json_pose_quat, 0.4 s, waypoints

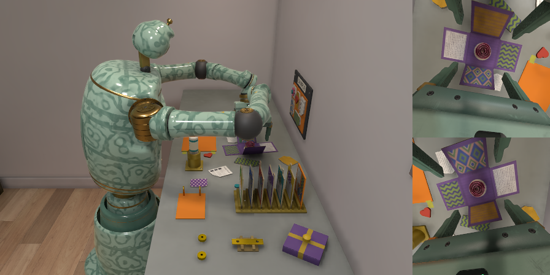R 543 -94 76, 3 18 -98, 99 -14 1, 100. L 552 1 74, -4 -29 -95, -99 14 0, 100. Base. Camera 72 -1186 713, 21 86 -47, 97 -24 -1
{"right": {"position": [0.543, -0.094, 0.076], "rotation": [0.058, -0.753, -0.652, -0.072], "gripper": 0.100}, "left": {"position": [0.552, 0.001, 0.074], "rotation": [0.115, 0.649, -0.746, 0.098], "gripper": 0.100}, "base": [0.000, 0.000, 0.000]}

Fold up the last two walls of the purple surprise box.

{"right": {"position": [0.556, -0.122, 0.085], "rotation": [0.005, -0.684, -0.729, -0.010]}, "left": {"position": [0.536, 0.030, 0.086], "rotation": [0.048, 0.732, -0.679, 0.033]}}
